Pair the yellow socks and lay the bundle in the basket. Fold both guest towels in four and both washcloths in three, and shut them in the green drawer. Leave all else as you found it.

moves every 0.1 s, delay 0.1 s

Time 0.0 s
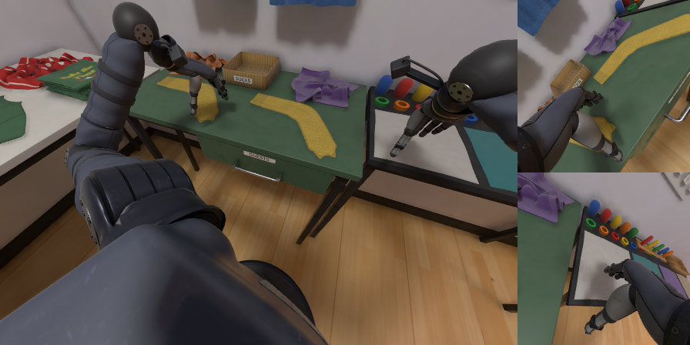C553 R588574327500600500570500572096t515488623i521606624m504606625r487607622l472604602e608548240 L460573366500600500430500428096t515512623i521394624m504394625r487393622l472396602e397579313 E545554

hold
E500490
E500466
E501433
E501402
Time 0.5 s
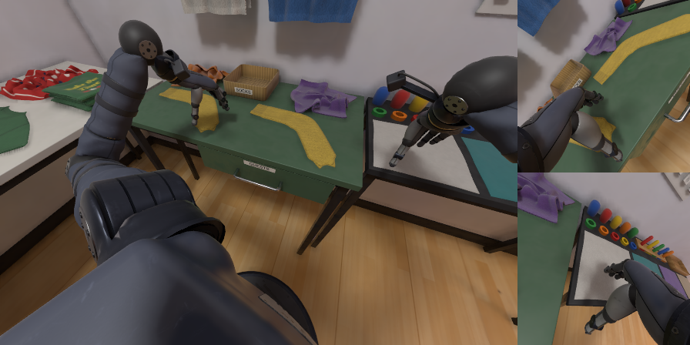C549 R589576326500600500570500572096t515488623i521606624m504606625r487607622l472604602e608549239 L460575365500600500430500428096t515512623i521394624m504394625r487393622l472396602e397581312 E545549

E501384
E501382
E501397
E501427
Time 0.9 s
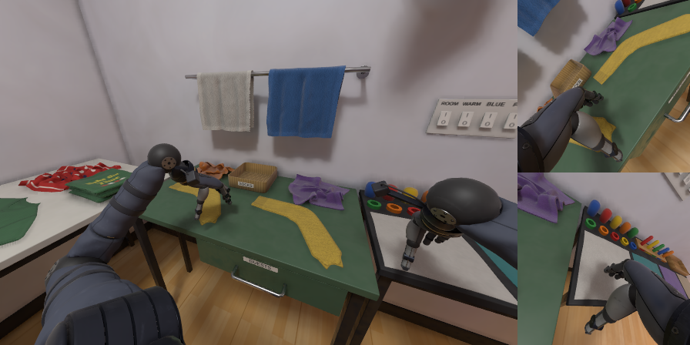C521 R589589321500600500571500571096t515488623i521606624m504606625r487607622l472604602e608562234 L461588362500600500429500429096t515512623i521394624m504394625r487393622l472396602e398594310 E545521

hold
hold
hold
hold
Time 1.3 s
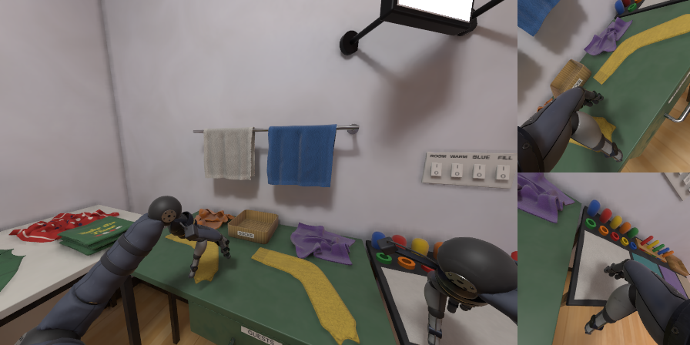C510 R590594321500600500571500570096t515488623i521606624m504606625r487607622l472604602e608567234 L462593363500600500429500430096t515512623i521394624m504394625r487393622l472396602e398599311 E545510

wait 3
E508504
E531515
E564531
E595546
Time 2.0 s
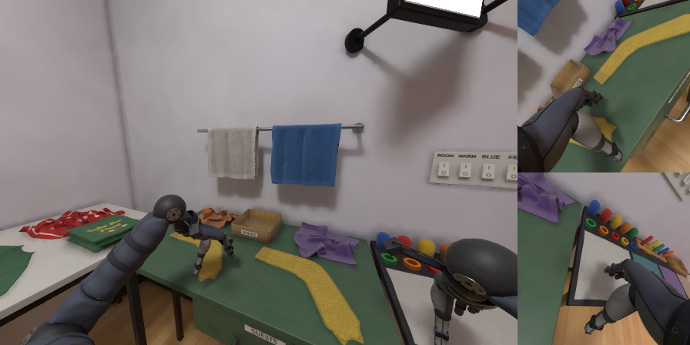C511 R594594317500600500574500568096t515488623i521606624m504606625r487607622l472604602e609567230 L467593364500600500426500432096t515512623i521394624m504394625r487393622l472396602e402598315 E547511

E613556
E614556
E597548
E566532
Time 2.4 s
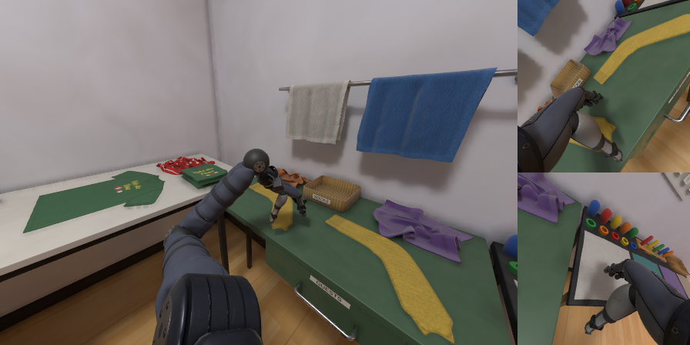C523 R625588267500600500596500529096t515488623i521606624m504606625r487607622l472604602e601561181 L531587363500600500404500470096t515512623i521394624m504394625r487393622l472396602e450592347 E573524

hold
hold
hold
hold
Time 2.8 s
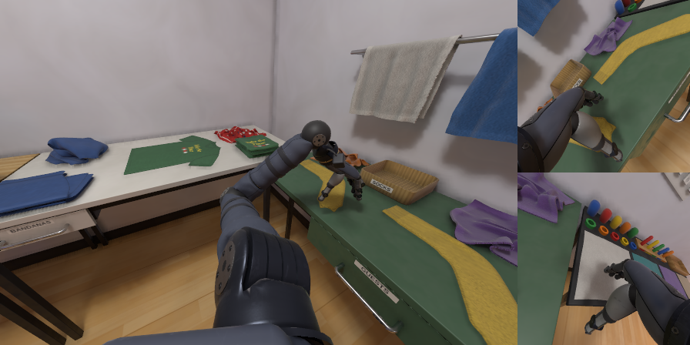C530 R632585238500600500600500507096t515488623i521606624m504606625r487607622l472604602e589558159 L561584352500600500400500492096t515512623i521394624m504394625r487393622l472396602e479589354 E586530

hold
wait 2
R500498500 L500498500
R500495500e500495500 L500495500e500495500
R500491500e500491500 L500491500e500491500
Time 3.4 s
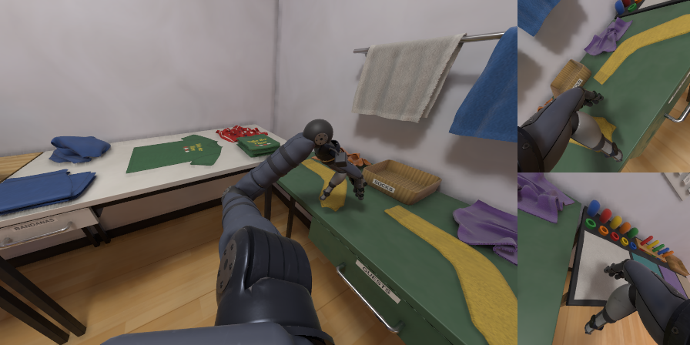C530 R632584237500600500600500507096t515488623i521606624m504606625r487607622l472604602e589558159 L562583352500600500400500493096t515512623i521394624m504394625r487393622l472396602e480589355 E586530

R500487500e500487500 L500487499e499487499
R500483499e500483500 L500483499e499483500
R500479499e500480500 L500479500e500480501
R499476500e500478500 L499476500e502478502
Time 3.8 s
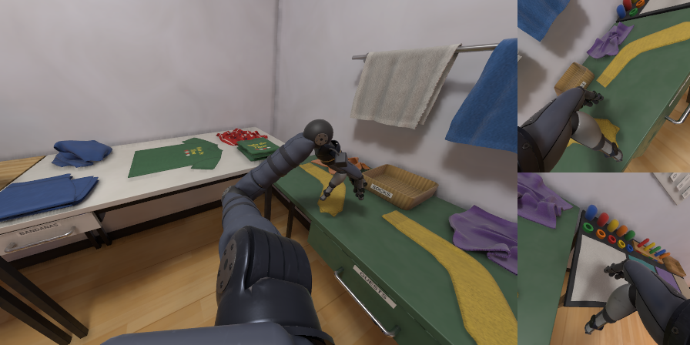C530 R632584237500600500600500507096t515488623i521606624m504606625r487607622l472604602e589559159 L562583352500600500400500493096t515512623i521394624m504394625r487393622l472396602e480590355 E586530

R500477500e500479501 L500477500e502480501
R500480500e500480500 L500480500e501481500
R500481500e500481500 L500481500e500481500
R500482500e500482500 L500482500e499482500
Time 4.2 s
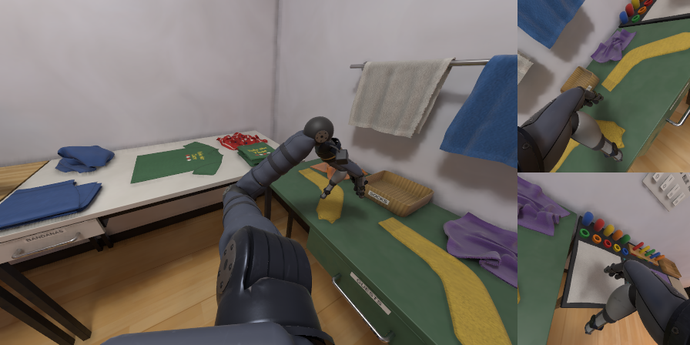C530 R632583237500600500600500507096t515488623i521606624m504606625r487607622l472604602e589557159 L562582352500600500400500493096t515512623i521394624m504394625r487393622l472396602e480588355 E586530

R500483500e500483500 L500482500e499482499
R500480500e500480500 L500479499e500480500
R499479500e500479500 L500480499e500480500
R499481500e500481500 L499481500e499481500
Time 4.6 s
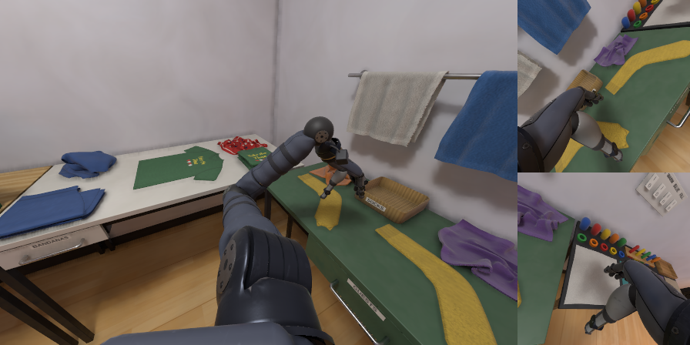C530 R632583237500600500600500507096t515488623i521606624m504606625r487607622l472604602e589558159 L562582352500600500400500493096t515512623i521394624m504394625r487393622l472396602e480589355 E586530

R500482500e500482500 L499482500e500482500
R500481500e500482500 L500482500e501482500
R500481500e500481500 L500481500e500482500
R500482500e500481500 L500481500e500481500
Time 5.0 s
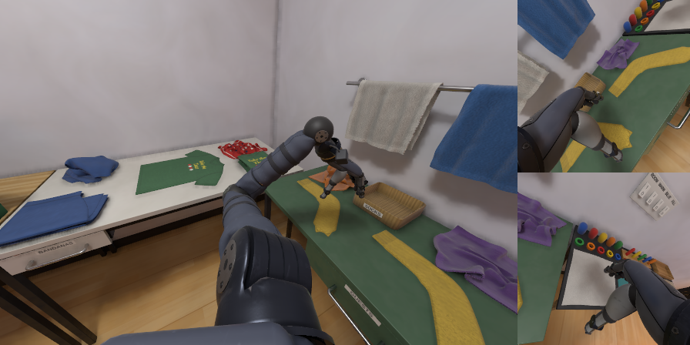C530 R632583237500600500600500507096t515488623i521606624m504606625r487607622l472604602e589558159 L562582352500600500400500493096t515512623i521394624m504394625r487393622l472396602e480589355 E586530

R500482499e500482500 L500482499e500481500
R500482499e500482500 L500482500e500482500
R500482500e500482500 L500481500e500482500
R500481500e500482500 L500482500e500482499
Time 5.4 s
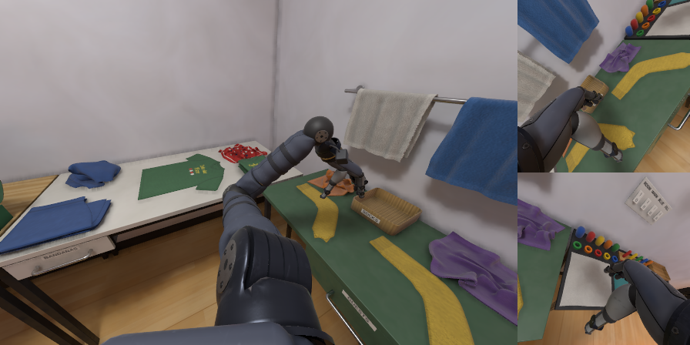C530 R632583237500600500600500507096t515488623i521606624m504606625r487607622l472604602e589557159 L562582352500600500400500493096t515512623i521394624m504394625r487393622l472396602e480588355 E586530

R500480500e500480500 L500481499e499480499
R500478500e500478500 L500478499e500478500
R500479499e500479500 L500478500e500479500
R500478500e500478500 L500478500e500478500
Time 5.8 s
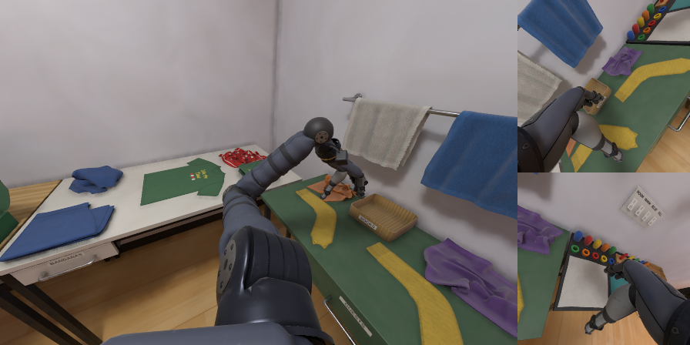C530 R632583237500600500600500507096t515488623i521606624m504606625r487607622l472604602e589557159 L562582352500600500400500493096t515512623i521394624m504394625r487393622l472396602e481589355 E586530

R500478500e500478500 L500478500e500478500
R500478500e500478500 L500478500e500479500
R499479499e500479500 L499479500e500479500
R500480499e500480500 L499480500e499480500
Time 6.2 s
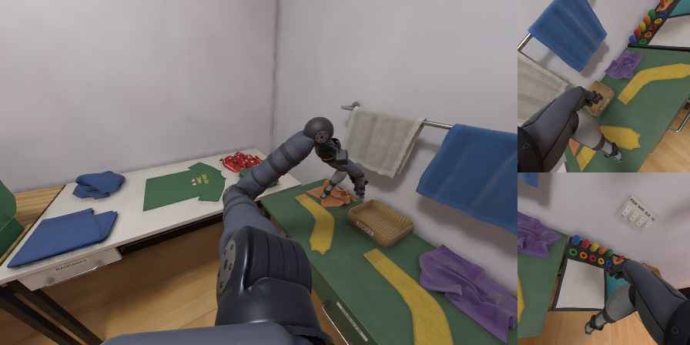C530 R632583237500600500600500507096t515488623i521606624m504606625r487607622l472604602e589558159 L562582352500600500400500493096t515512623i521394624m504394625r487393622l472396602e481590355 E586530

R500481500e500481500 L500482499e499481500
R500484500e500483500 L500484500e499483499
R500489500e500486499 L500488500e498486498
R500493500 L500493500e499490499
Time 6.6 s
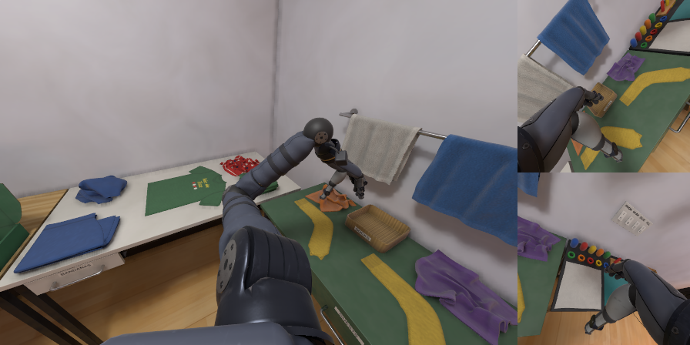C530 R632584237500600500600500507096t515488623i521606624m504606625r487607622l472604602e589558159 L562583352500600500400500493096t515512623i521394624m504394625r487393622l472396602e480590355 E586530

hold
hold
hold
hold
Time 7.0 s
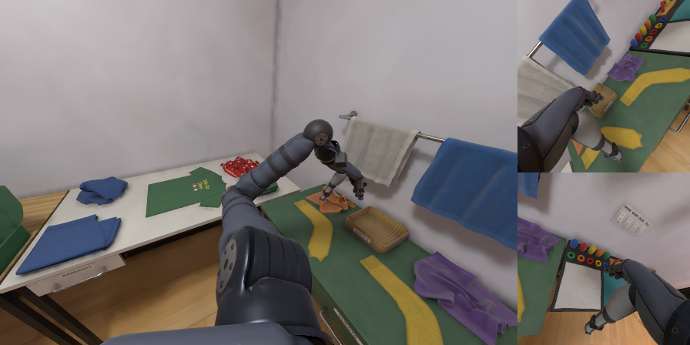C530 R632585237500600500600500507096t515488623i521606624m504606625r487607622l472604602e589558159 L562584352500600500400500493096t515512623i521394624m504394625r487393622l472396602e479589354 E586530

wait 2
R499500501501500501500
R497502503504500502500
R494505507507499504500
R490507511511499507500e500507496
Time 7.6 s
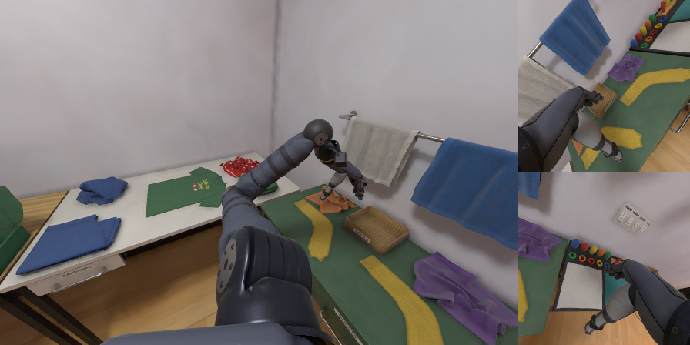C530 R631585238499600503600501507096t515488623i521606624m504606625r487607622l472604602e589558159 L562584352500600500400500493096t515512623i521394624m504394625r487393622l472396602e480589354 E586530

R486508515515499510500e499510493
R482508518519499513500e499514493
R478506521522500516500e498518491
R476502522525502518500e497520489
